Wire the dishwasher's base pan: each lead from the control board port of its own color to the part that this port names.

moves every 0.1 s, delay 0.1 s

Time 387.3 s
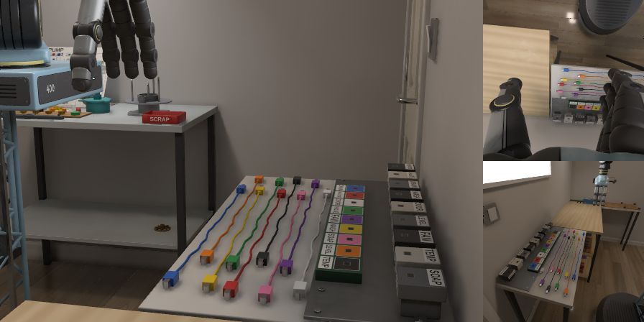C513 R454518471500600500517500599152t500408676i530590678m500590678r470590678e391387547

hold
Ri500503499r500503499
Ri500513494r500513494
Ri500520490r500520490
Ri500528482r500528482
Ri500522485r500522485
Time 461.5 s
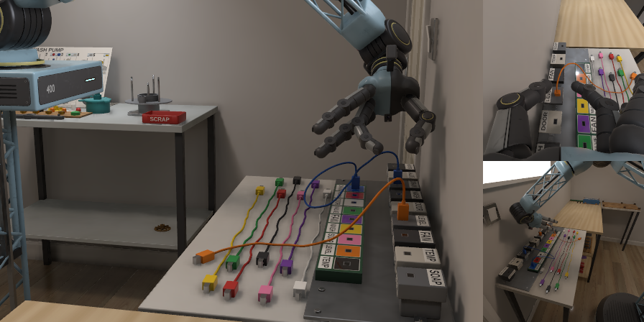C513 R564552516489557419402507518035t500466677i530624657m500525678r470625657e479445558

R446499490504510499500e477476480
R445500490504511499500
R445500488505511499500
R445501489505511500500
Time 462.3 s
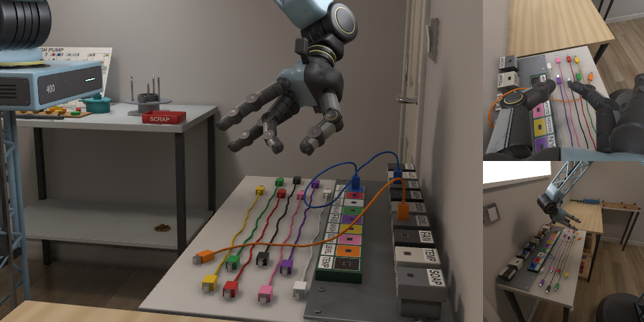C513 R520551507470566431411507545029t500473676i530624657m500525678r470625657e458425545

R456523491505511499500
R461532491505510500500e493509478
R465540493505510500500e498516476
R469543494504510499500e502521477
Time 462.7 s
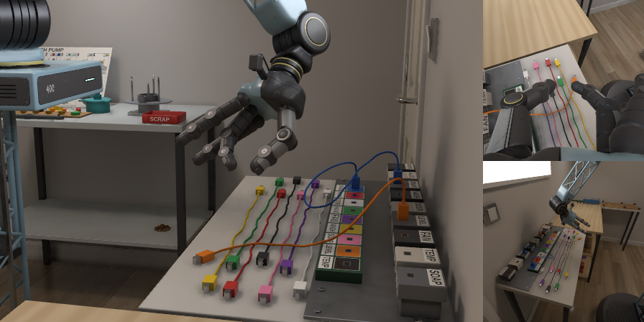C513 R501560503462571440418505558029t500473676i530624657m500525678r470625657e452423538

R474544495503509499500
R480540496503506500500
R487534497502504500500
R493524499501502499500
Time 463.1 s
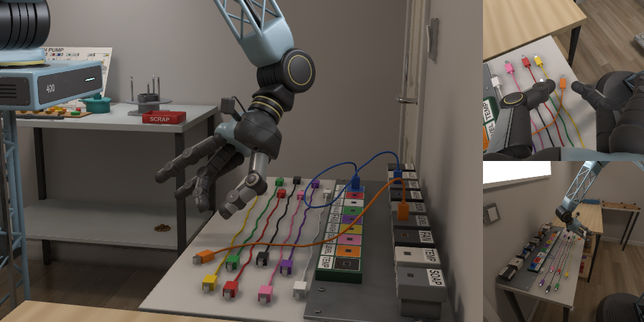C513 R490578501456574449426503567029t500473676i530624657m500525678r470625657e454432530

R497516500501501499500
R499508500
hold
hold
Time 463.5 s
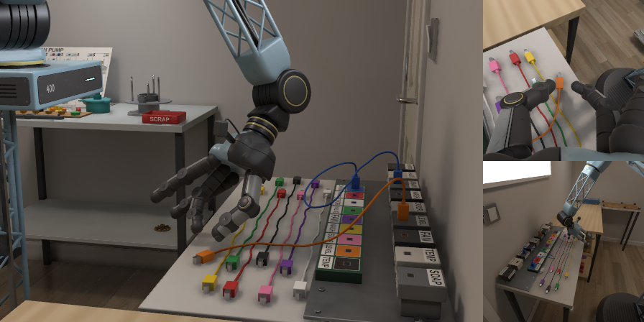C513 R488585501455574450428502569029t500473676i530624657m500525678r470625657e456437527

hold
hold
hold
R499503497500499501500
R498507495499498501500
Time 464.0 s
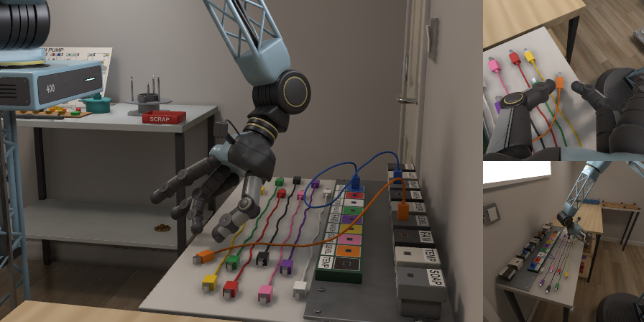C513 R488586501455575451428502569029t500473676i530624657m500525678r470625657e456437527

R498511493499497501500
R499513494
R499512496500498500500
R500511499
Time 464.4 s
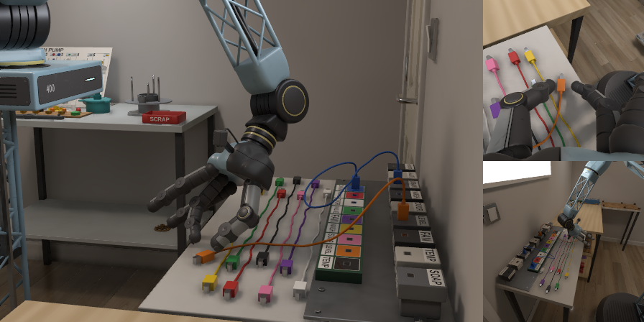C513 R487590498456574449425502567029t500473676i530624657m500525678r470625657e458440527

R500508500
R500506500
R500504499
R500503500
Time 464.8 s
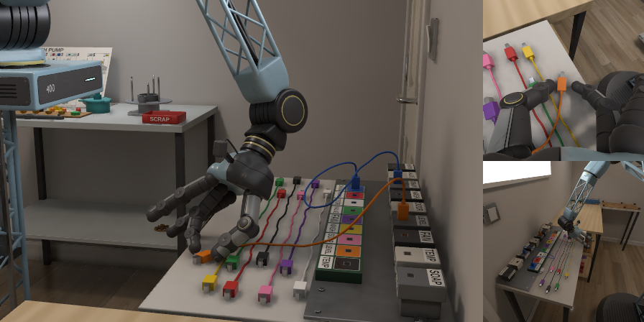C513 R487594498456574448425502566029t500473676i530624657m500525678r470625657e459443526

hold
Rm500499500
R500502500500500500500
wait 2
Rt500503500m500496500
Rt500504500m500495500
hold
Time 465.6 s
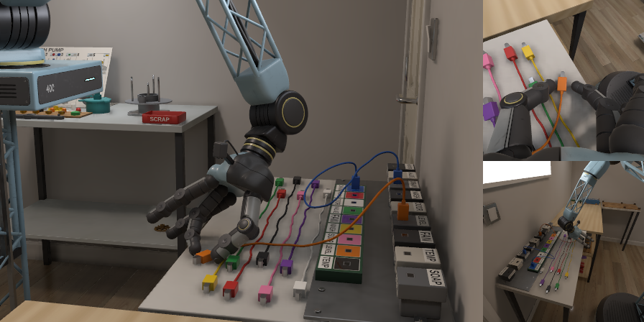C513 R487594498456573448425502566028t500474676i530624657m500525678r470625657e460443526

Rt500504500m500494499
Rt500505500m500494500
Rm500495500
Rt500505500m500495500
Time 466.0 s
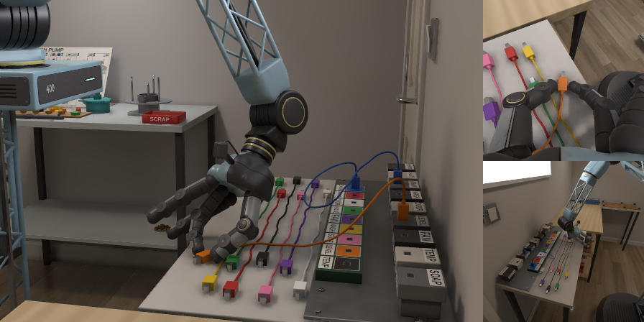C513 R487594498457573448425503566019t500477676i530624657m500518678r470625657e460443526

Rt500505500m500495500
Rt500501500m500499500
Rt500505498i500498502m500493497r500498502
Rt500510496i500495505m500486494r500493506
Rt500514494i500493506m500481491
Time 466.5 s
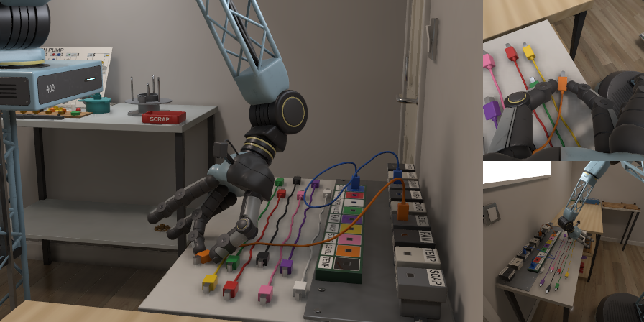C513 R487594498457573447425503566015t500478676i530624658m500515678r470624658e460443526

R498501501i500492506r500492506
R499497501t500513495i500492506r500492506
R500490500502500500500i500492506r500492506
R501479499503499499500t500511496i500492505m500485494r500492505
